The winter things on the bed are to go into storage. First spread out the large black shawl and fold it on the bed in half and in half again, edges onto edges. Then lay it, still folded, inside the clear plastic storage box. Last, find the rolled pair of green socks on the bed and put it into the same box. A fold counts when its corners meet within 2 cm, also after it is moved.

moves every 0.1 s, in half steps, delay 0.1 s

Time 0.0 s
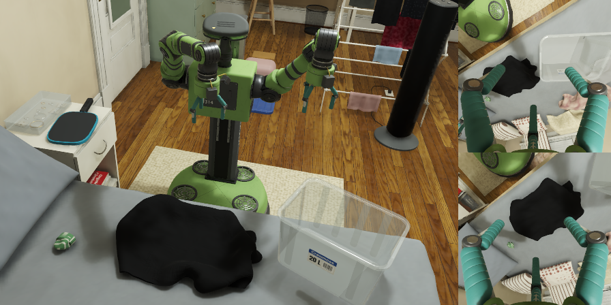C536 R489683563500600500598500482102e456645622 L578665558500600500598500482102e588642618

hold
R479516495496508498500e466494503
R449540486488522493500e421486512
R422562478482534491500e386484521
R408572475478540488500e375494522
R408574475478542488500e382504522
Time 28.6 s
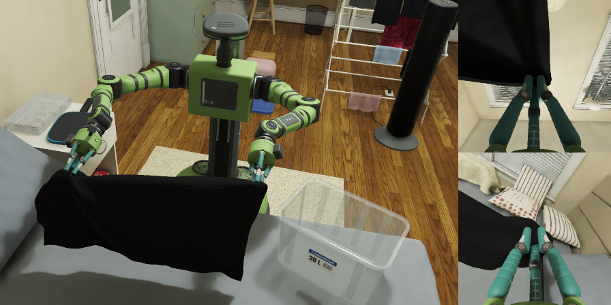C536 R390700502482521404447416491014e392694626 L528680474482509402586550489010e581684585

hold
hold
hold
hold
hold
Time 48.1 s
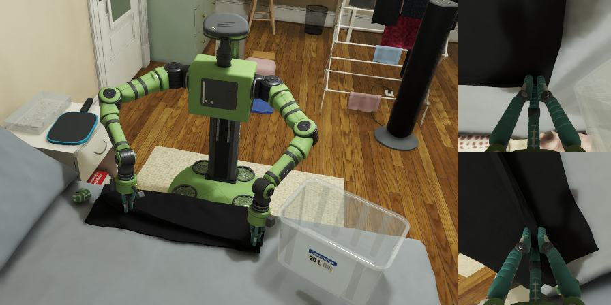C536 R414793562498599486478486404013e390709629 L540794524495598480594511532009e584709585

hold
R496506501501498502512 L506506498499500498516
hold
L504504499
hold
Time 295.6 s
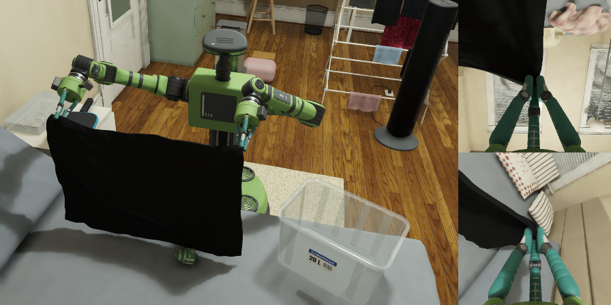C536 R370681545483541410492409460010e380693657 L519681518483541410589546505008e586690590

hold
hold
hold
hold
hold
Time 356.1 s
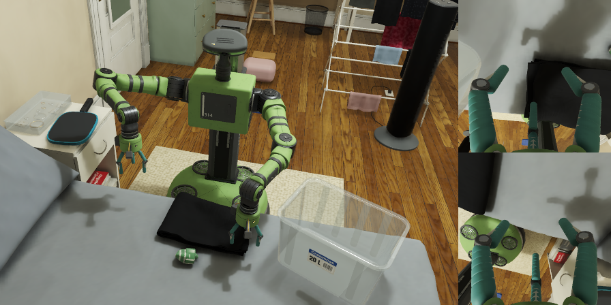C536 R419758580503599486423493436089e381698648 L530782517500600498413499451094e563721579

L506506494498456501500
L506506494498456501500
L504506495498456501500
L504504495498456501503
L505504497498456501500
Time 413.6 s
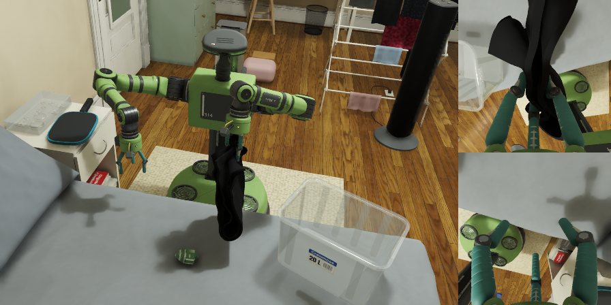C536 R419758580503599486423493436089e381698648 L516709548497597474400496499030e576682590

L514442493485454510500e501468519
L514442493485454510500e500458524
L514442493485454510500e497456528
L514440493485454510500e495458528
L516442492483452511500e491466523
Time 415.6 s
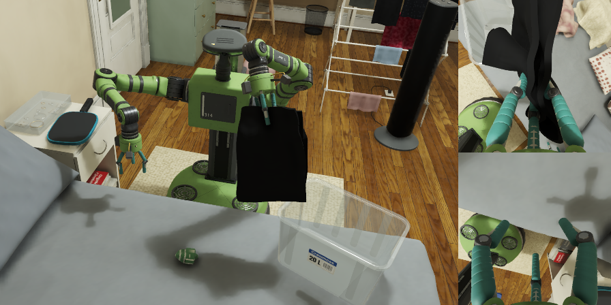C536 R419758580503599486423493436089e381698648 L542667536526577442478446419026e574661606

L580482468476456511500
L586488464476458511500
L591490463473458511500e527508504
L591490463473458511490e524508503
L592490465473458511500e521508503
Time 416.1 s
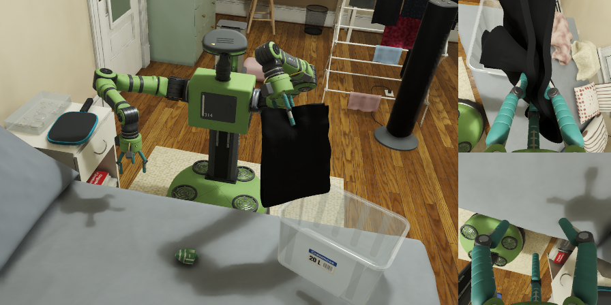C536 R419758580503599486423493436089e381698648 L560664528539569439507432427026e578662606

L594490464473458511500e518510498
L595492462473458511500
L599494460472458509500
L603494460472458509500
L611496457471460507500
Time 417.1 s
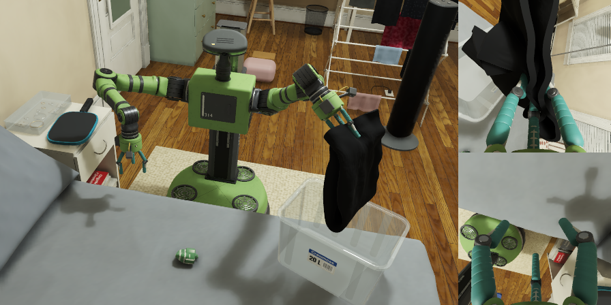C536 R419758580503599486423493436089e381698648 L603666511563556446547417469025e581671600

L549606472507490514500
L538622474513494515500
L534630475514496514500
L535632474512496511500e522548483
L539630472
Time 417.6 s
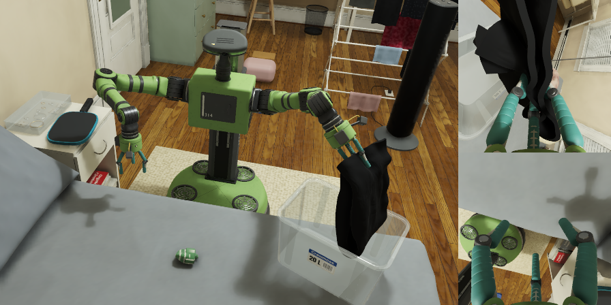C536 R419758580503599486423493436089e381698648 L612691505560566455556425465025e586681595

L539628469503498501500
L539626469501498497500
L536624468498498494500
L530620470
L524614474498500497500
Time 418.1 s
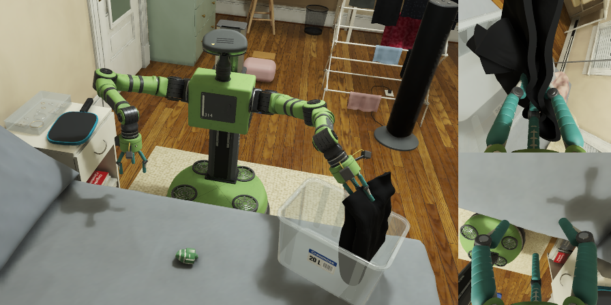C536 R419758580503599486423493436089e381698648 L620719498562565456555424465025e591693592

L517592482
L511570488
L506538494
hold
hold
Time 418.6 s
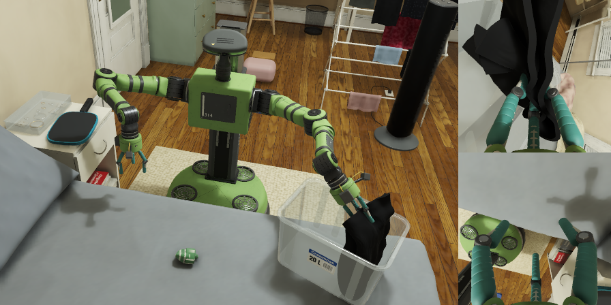C536 R419758580503599486423493436089e381698648 L623733495562564455554423465025e592700590

hold
hold
hold
hold
L497504502
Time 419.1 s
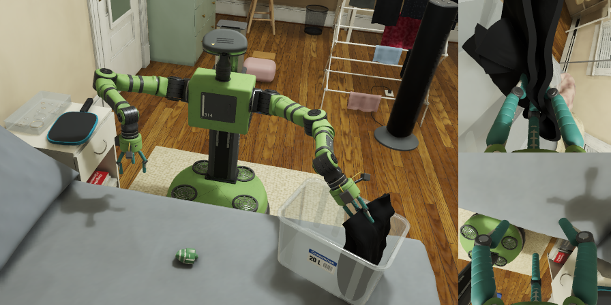C536 R419758580503599486423493436089e381698648 L623733495562564455554423465025e592700590

L482538512506500508500e507500503
L465574526512500518500
L446594539521500527500
L438592547525498534500
L431580549527498537500
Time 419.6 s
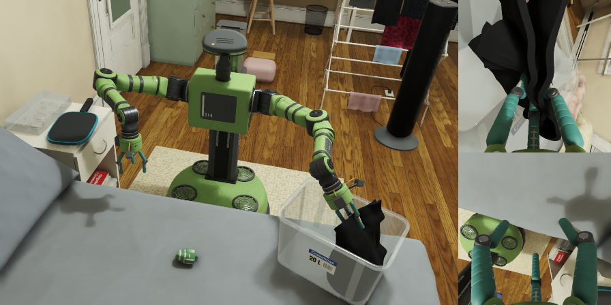C536 R419758580503599486423493436089e381698648 L615746500554575461563434458025e595702592

L428570551528498541500
L429566552528500541500
L431564551531500542500
L434562549530500540500
L439558546527500537500
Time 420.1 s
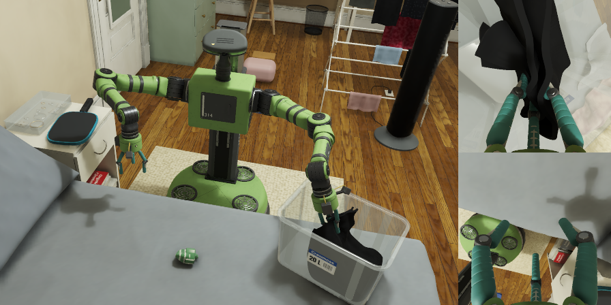C536 R419758580503599486423493436089e381698648 L601761511529593479578464448024e597706592

L451548538521500532500
L464534529516500523500
L480518516510500515500
hold
hold
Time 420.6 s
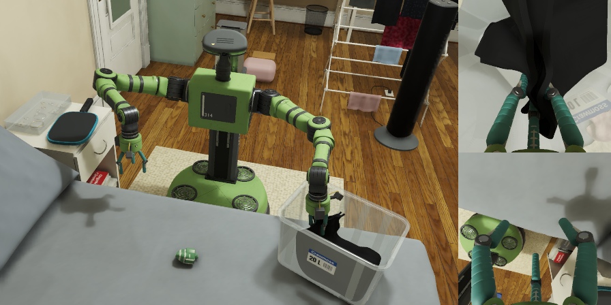C536 R419758580503599486423493436089e381698648 L593768517515598489582482445024e597709592

hold
L501500502503500501500
hold
hold
L500500500
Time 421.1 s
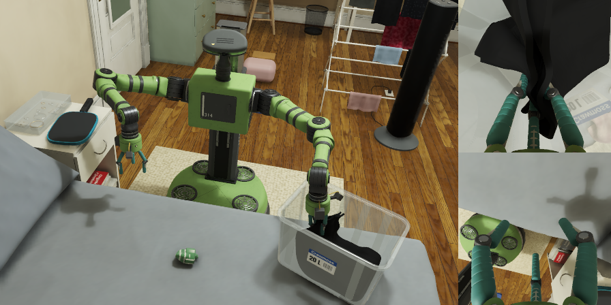C536 R419758580503599486423493436089e381698648 L594768517515598490582482445024e597709592

hold
hold
L484532506507500510500e491506494
L472564509512500518500
L467584508516500520500
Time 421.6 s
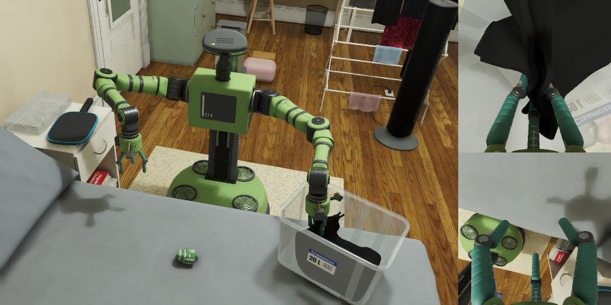C536 R419758580503599486423493436089e381698648 L592772518511599493582487445024e596710591

L471580503512500518500
L477566498509500513500
L482554498507500510500
L488542496
L492532498503500505500
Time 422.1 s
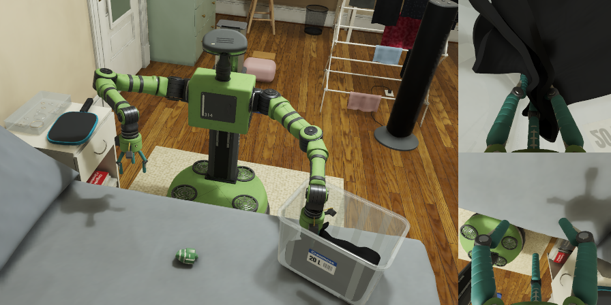C536 R419758580503599486423493436089e381698648 L587786517502600499583498444024e589718587

L494518499
hold
hold
hold
L511496495498500497500
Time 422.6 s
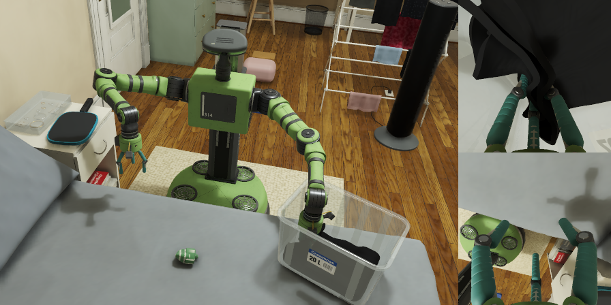C536 R419758580503599486423493436089e381698648 L586788517501600500583499444024e588720586

L523488487494500492500
L533486478492500488500
L537492475491500487500
L530496477492500488500
L525500483493500490500
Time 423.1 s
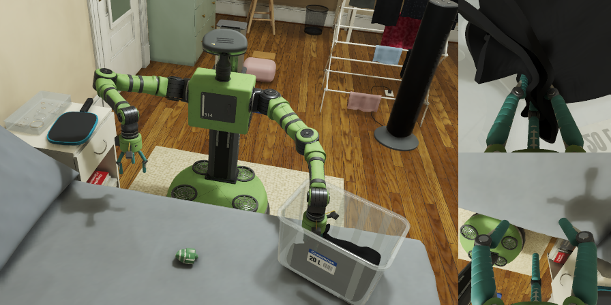C536 R419758580503599486423493436089e381698648 L591786513507600495583491444024e586719586

L517500489
hold
hold
hold
hold
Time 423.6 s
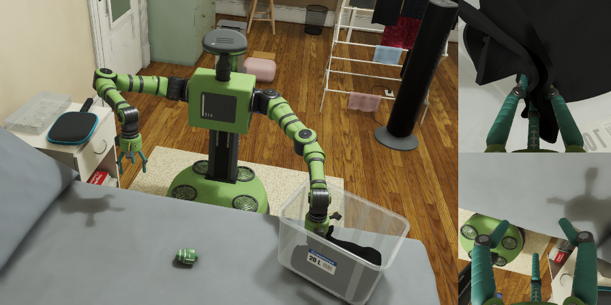C536 R419758580503599486423493436089e381698648 L593786512509599494582489444024e585719585

hold
L501502497
L502502496
hold
hold
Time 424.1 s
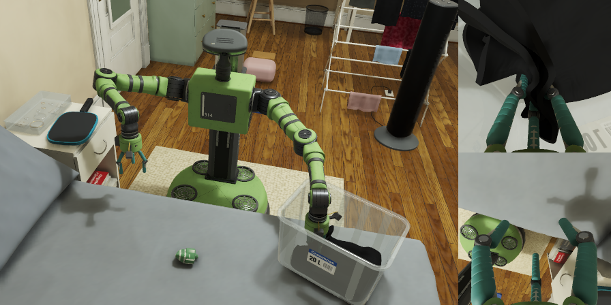C536 R419758580503599486423493436089e381698648 L593786512509599494582489444024e585720585

hold
L495502503500500500518
L488502508501500502538
L482500512502500503500
L477498516504500507540
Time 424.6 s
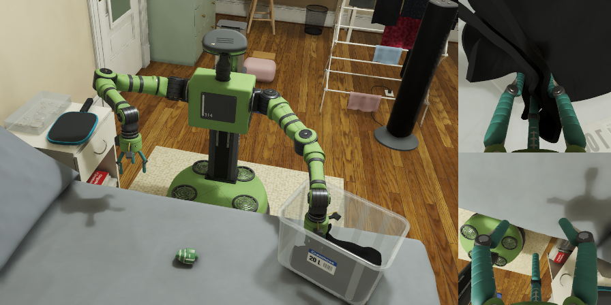C536 R419758580503599486423493436089e381698648 L592786513508599494582490444059e586719586

L475496517506500508521
L480490516507500510500
L490458517508500504500
L501420519509498499512
L514400532512496489500e516444509
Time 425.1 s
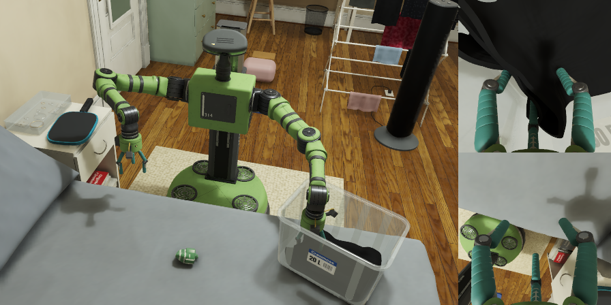C536 R419758580503599486423493436089e381698648 L589780517504600499583496444089e589716587

L525406544517496486506e514446510
L528432549519496485500
L525456541517496486500
L516478528
hold
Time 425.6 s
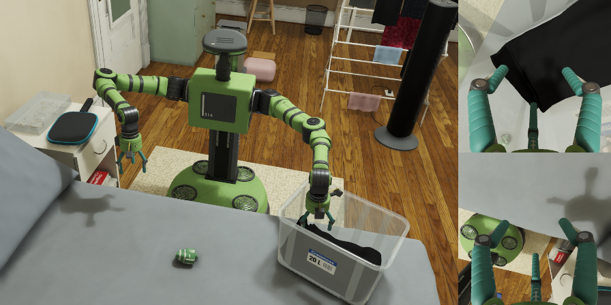C536 R419758580503599486423493436089e381698648 L593766525514599510584494446095e592708589

hold
hold
hold
hold
hold
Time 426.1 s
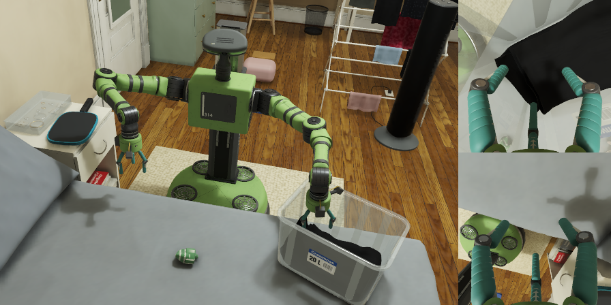C536 R419758580503599486423493436089e381698648 L594765525514598511584494446095e592708589

hold
hold
L501504512507500493503
L504508524514500486505
L506512534520500479500
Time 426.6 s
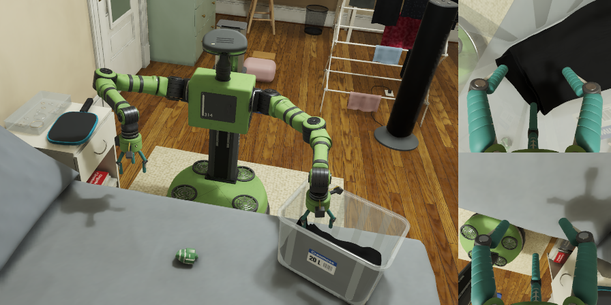C536 R419758580503599486423493436089e381698648 L594766527518597514584493446100e592708588

L508512533520500479500
L507510524514500486500
hold
hold
hold
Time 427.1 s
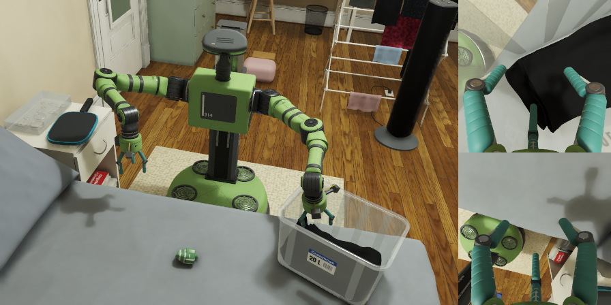C536 R419758580503599486423493436089e381698648 L595768531527594523583490445100e590709588

L502500492499514503494
L502500484498530508487
L504500478499542513500
L506500477497546514493
L505500475497546514500
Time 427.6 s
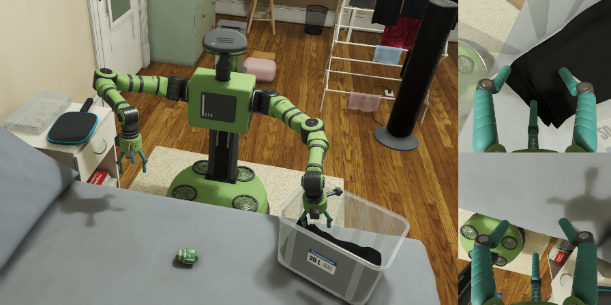C536 R419758580503599486423493436089e381698648 L596768528525595517571494429080e591709588

L506502477497546514493
L503500476497546514500
L504500478497546514493
L503500476497546514500e502494503
L504502478497546514493
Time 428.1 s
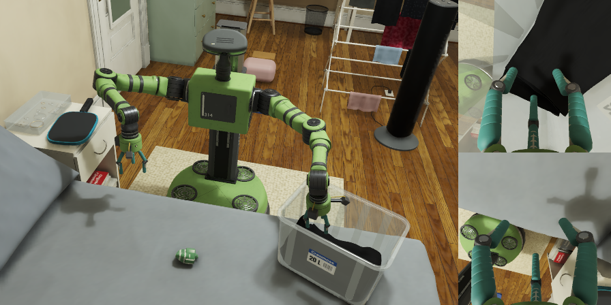C536 R419758580503599486423493436089e381698648 L596768524519598508543498410067e592709589

L504502478499546513500
L505502479498548511494
L506506484501548509500
L505508487501548504495
L506512491501548502500
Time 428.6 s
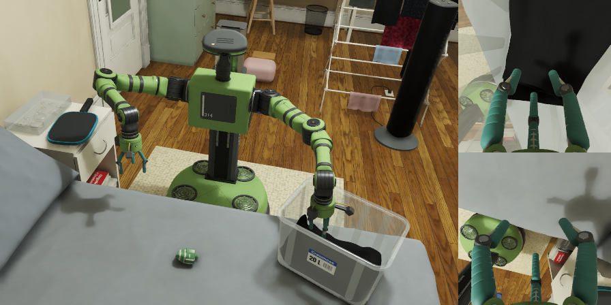C536 R419758580503599486423493436089e381698648 L598769519513599502509501400050e592710588

L507514493503548501495
L508516494503548501500
L508516494503548501495
L507516496502548499500
L508516494502548499494
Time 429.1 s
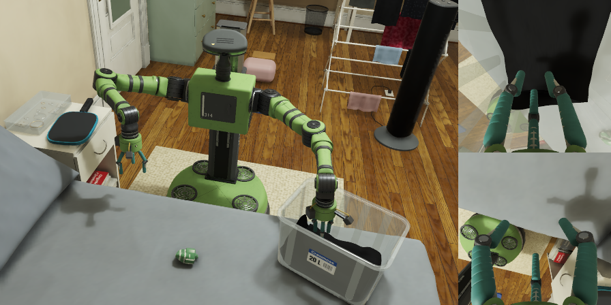C536 R419758580503599486423493436089e381698648 L599772518513599499474502404040e593712589

L508516494502548499500
L508516494503548501495
L508514494503548501500
L508514494502548499495
L508516494502548499500
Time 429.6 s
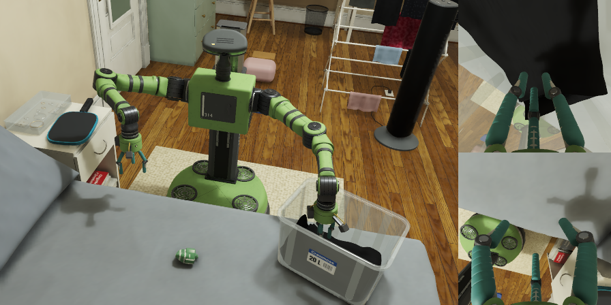C536 R419758580503599486423493436089e381698648 L601775517512599496442504419024e593714589

L507516496502548499494e502500503
L507516496503548501500
L507514496502546499495
L507518496502544499500
L507524496502538499500
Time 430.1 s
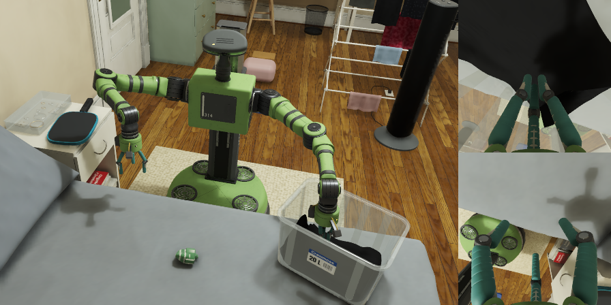C536 R419758580503599486423493436089e381698648 L602779516511599493417505444014e594715589

L505534497502528499500
L502540496500518500500
L502548499
L502548499500504500500
L500540500
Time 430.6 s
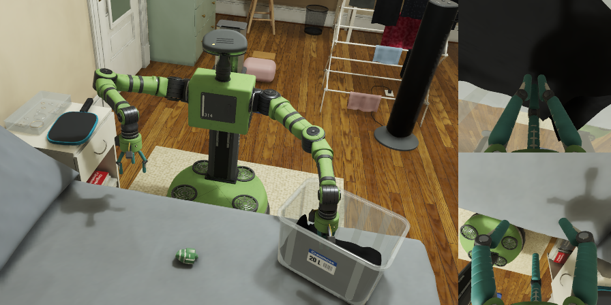C536 R419758580503599486423493436089e381698648 L603787515510599492410506456014e593719589

L500530500
L500516500
hold
hold
L500504500
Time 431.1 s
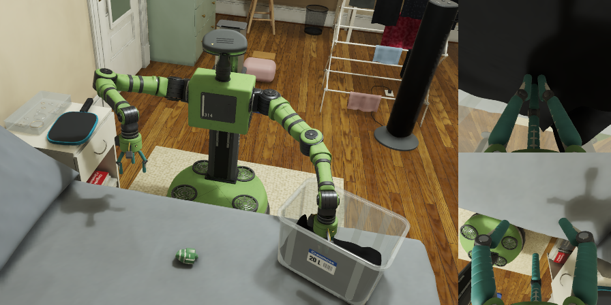C536 R419758580503599486423493436089e381698648 L603791515510599492410506456013e592722588

L502506499
L509506492498500497500
L518504483494500492500
L526502478492500488500
L531504474491500487500
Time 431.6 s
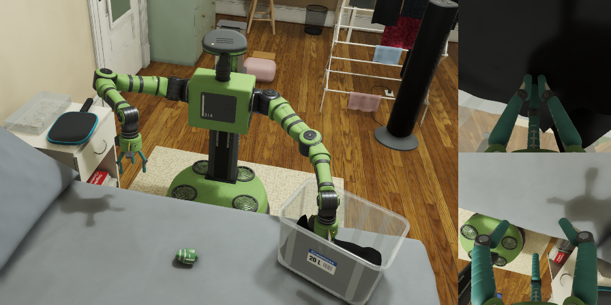C536 R419758580503599486423493436089e381698648 L605791513513599490411508456014e590722587

L533504473491500487500
L531502474491500487500
L524502482493500490500
hold
hold
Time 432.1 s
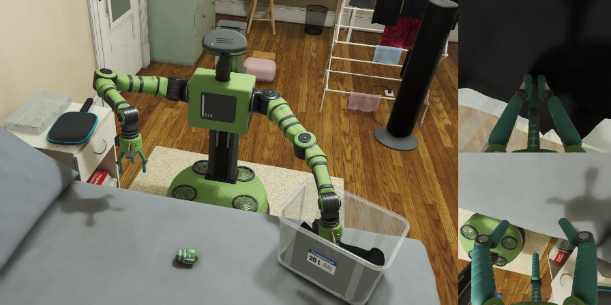C536 R419758580503599486423493436089e381698648 L610791509520597485411512456014e585724585

hold
hold
L499476503500494500518
L496450505499486503525
L491442511499476506500
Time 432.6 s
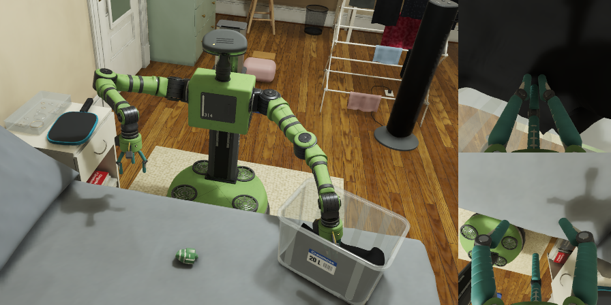C536 R419758580503599486423493436089e381698648 L610788509521597485412512453032e587722586

L484454516498466508513
L480474521498460508500
L478486522499456510507e519480511
L477492523498454511500e521484510
L477494523498454511507e518486512
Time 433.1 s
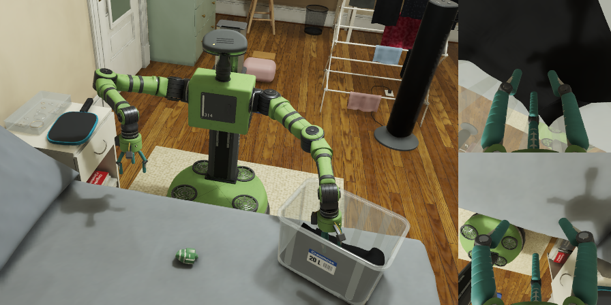C536 R419758580503599486423493436089e381698648 L606781513518598489429506430052e593716589

L477494523498454511500e517488510
L478494522498454511507
L477492523498454511500
L477492523499454513507
L477492523499454513500
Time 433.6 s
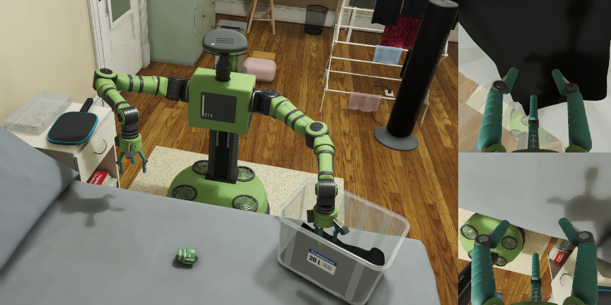C536 R419758580503599486423493436089e381698648 L601780518513599493456500410072e597714591

L477494523499454513507
L477494520499454510500
L479494519499458510500
L483494514500466507500
L488496511499476506500
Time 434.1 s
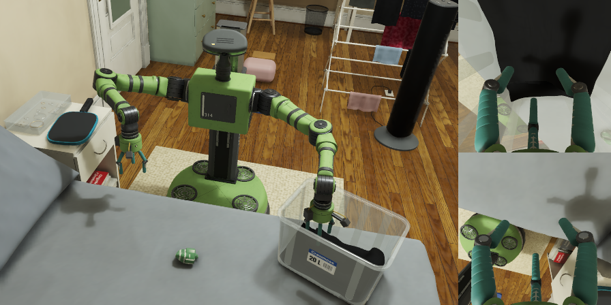C536 R419758580503599486423493436089e381698648 L597778522507600496487497401079e601713594

L493498507499486503500
hold
hold
hold
L498526504497500495488
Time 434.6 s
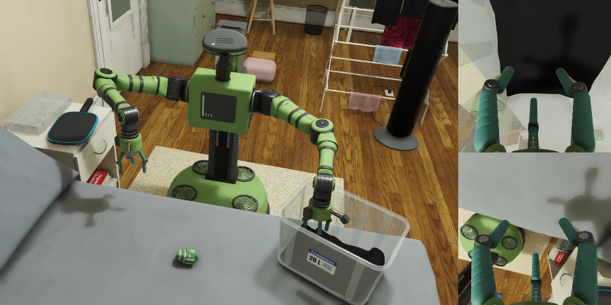C536 R419758580503599486423493436089e381698648 L596778523506600496493496400079e602713595

L497550509494500492500
L496564512493500490500
L497558509
L498544504495500496500e504510502
L498536501
